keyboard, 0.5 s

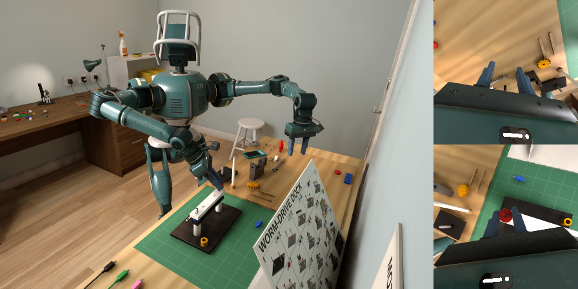R 23 512 771, 61 79 -2, -2 -1 -100, 26. L 334 467 945, 0 100 1, -97 0 -24, 46. Base. Camera 637, 1 42 91, 100 -3 0

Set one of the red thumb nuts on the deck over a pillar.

R> f6 x26
